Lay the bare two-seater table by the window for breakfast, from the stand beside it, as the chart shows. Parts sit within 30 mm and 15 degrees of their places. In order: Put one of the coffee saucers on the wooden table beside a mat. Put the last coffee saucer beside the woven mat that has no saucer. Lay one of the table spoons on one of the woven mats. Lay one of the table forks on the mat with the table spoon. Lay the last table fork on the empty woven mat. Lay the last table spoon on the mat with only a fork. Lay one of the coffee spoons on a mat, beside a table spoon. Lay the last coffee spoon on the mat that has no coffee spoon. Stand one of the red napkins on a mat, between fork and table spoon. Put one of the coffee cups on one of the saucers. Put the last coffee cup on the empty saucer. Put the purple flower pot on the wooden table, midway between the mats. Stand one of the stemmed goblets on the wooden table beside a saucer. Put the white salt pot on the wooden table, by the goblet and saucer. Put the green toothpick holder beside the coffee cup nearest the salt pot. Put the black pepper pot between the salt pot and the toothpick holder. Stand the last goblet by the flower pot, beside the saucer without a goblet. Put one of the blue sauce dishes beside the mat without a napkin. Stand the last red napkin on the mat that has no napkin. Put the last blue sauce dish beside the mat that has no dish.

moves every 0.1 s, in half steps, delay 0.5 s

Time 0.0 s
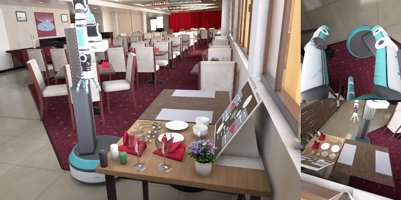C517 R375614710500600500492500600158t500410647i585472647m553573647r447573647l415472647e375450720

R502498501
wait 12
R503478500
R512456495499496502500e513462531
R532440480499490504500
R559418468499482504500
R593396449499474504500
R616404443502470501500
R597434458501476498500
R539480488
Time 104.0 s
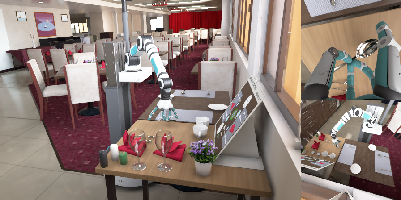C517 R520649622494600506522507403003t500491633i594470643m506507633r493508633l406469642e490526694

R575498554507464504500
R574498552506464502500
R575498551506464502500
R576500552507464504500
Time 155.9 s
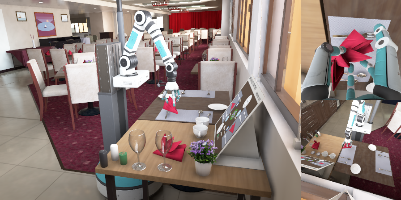C517 R537633675499600499589501546047t500467645i589471645m520527646r484522646l411471645e489485704

R531498567500462500500
R529498565501462498500
R529498565501462498500
R529498565503464500500
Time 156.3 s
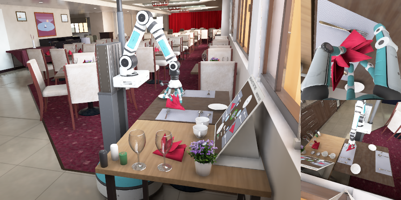C517 R544633690500600500572500570047t500467645i589471645m520527646r484522646l411471645e492485710

R529498565503464500500
R531498567501462498500m496495498
R531498567500462500500
R529496565500462500500
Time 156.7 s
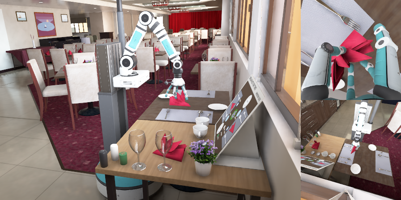C517 R550633702500600499552501586047t500467645i589471645m520527646r484522646l411471645e495486714

R529496565501462498500
R529498565503462500500r503496498
R529498565503464500500
R529498565501464498500
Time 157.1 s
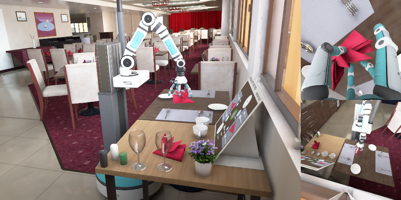C517 R558633719500600500522500598046t500467645i589471645m520527646r484522646l411471645e500488722

R529498565501462498500
R529498565500462500500t500505499
R531498567500462500500
R531498567503462500500
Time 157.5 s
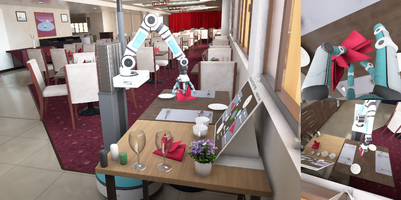C517 R564633732499600500497500600046t500467645i589471645m520527646r484521645l411471645e502489727

R531496564503462500500t500506498m497495498
R529496565501464498500r502496499
R529498565501464498500
R529498565500462500500
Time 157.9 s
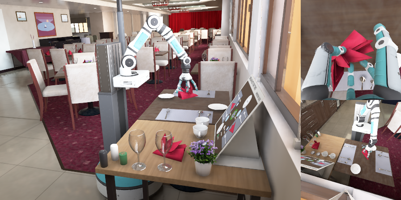C517 R572633748500600499466501594046t500467646i589471645m520527646r484521645l411471645e507494735

R531498567500462500500t500507498r503496498
R531500567501462498500
R529500565503462500500
R531500567503462500500
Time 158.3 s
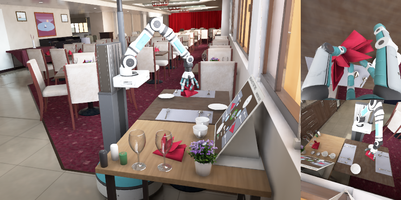C517 R579632763500600500441500580046t500467646i589471645m520527645r484521645l411471645e511498741

R535502575501464498500
R541506585500466500500
R542508588500472500500
R540512584501482498500
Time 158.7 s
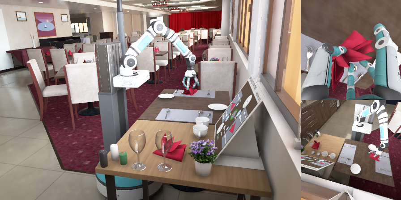C517 R587633778499600500420500560045t500468646i589471645m520527645r485521646l411471645e515505748

R531518569501490498500
R522528552
R513532531
R505530512
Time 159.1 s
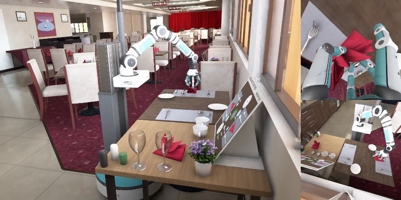C517 R595634795499600499407499537045t500468646i589471645m520526645r485521646l411471645e521516757

R499520502
R497508497
R497500497501500498500
hold
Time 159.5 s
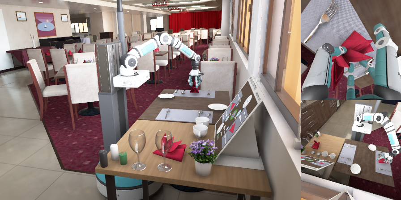C517 R601639808499600499405499530045t500468646i589471645m520526645r485521646l411471645e524527763

hold
R498496499
Rt500505498m497496499r502497499
Rt500502500m499499500r501499500
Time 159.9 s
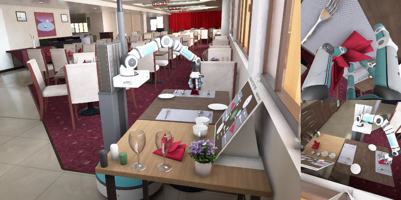C517 R602644810499600500405499530045t500468646i589471645m520526645r485521645l411471645e526531764

Rt500499500m500501500r500501500
Rm501501500
Rt500499500r499501500
Rt500499500m501501500
Rt500497500m502503500r498502500
Rt500492500i508498496m504506500r494507500l492497496
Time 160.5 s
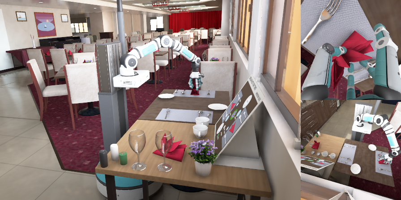C517 R602644810500600500405500530045t500468646i589471645m520527646r485521646l411471645e526531764

Rt500489500i513496492m506509501r491512501l485495491
Rt500488500i513496492m508511501r490514501l484495490
Rt500489500i512496491m508511500r491513500l486496490
Rt500492500i512496491m506508500r493510500l490497492
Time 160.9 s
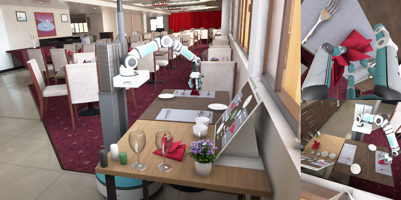C517 R602644810500600500405500530048t500467646i589471645m521528646r484523646l411471645e526531764

Ri510497492m503504500l493498494
Rr498503500
Rm499499500
Rl498499499
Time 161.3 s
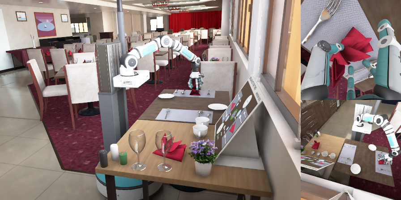C517 R602644810500600500405500530070t500456647i600468640m526536646r476532647l399467638e526531764

hold
hold
hold
hold
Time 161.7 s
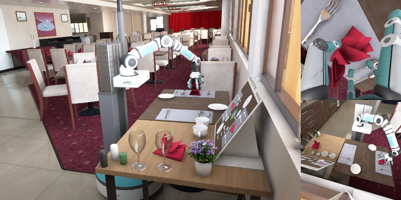C517 R602644810500600500405500530088t500448647i612464630m531542646r470542647l387463629e526531764

R495496496
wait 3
R498480499
R497460497
R497440497
R498432499
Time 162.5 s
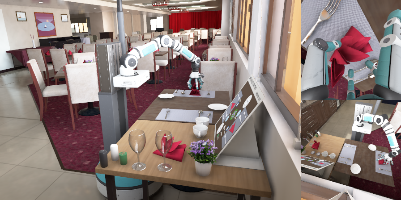C517 R602644809500600500405500530088t500448647i612464630m531542646r470542647l387463629e526530764

R498436499
R498450499
R498472499
R498490499
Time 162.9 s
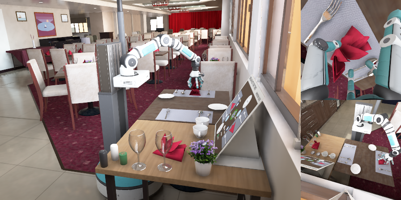C517 R602638809500600500405500530088t500448647i612464630m531542646r470542647l387463629e524526763

hold
hold
hold
Rt500494502i498501502m503505502r496505502l504501504
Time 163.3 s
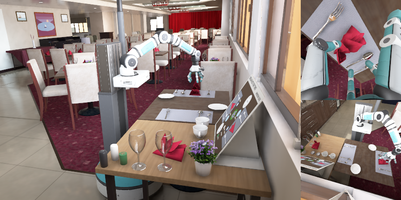C517 R602627809500600500405500530088t500448647i612464630m531542646r470542647l387463629e522522762

Rt500482503i489503508m510514503r489514503l512504510
Rt500471502i480506514m518524502r482524502l521507515
Rt500472499i477507513m519525498r482525498l523508514
Rt500479497m513518497r487518497l517506509
Ri491503504
hold
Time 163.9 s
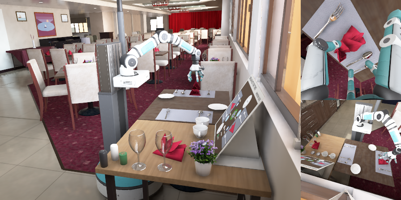C517 R602626809500600500405500530090t500447647i611464631m531543647r469543647l388463629e522521762

hold
R495498478t500505500i497501501m499499500r501499500l502501501
R491498454t500510500i494502500m497496500r503496500l506502500
R490498427500504500500t500512500i492503500m495493500r505493500l509502500
